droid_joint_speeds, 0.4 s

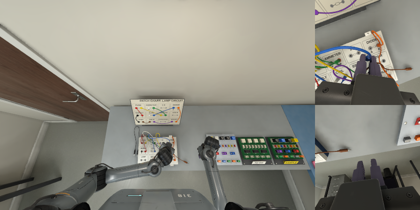R joints -30 5 3 105 28 -102 -31, 144 -332 140, -42 0 -91, 1 -100 0, 17. L joints 4 14 -83 98 33 -70 21, 223 -80 167, 31 -18 -93, -51 -86 0, 11. Torso joints 729. Base. Head 0 69. Camera 216 0 1016, 36 0 -93, 0 -100 0

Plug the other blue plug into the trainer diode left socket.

[0.02, 0.01, -0.01, -0.02, 0.03, -0.01, -0.01, 0.82, -0.02, -0.17, -0.24, -0.76, 0.24, 1.00, 0.23, 1.00, 0.000, 0.000, 0.000, 0.000, 0.00, 0.00]
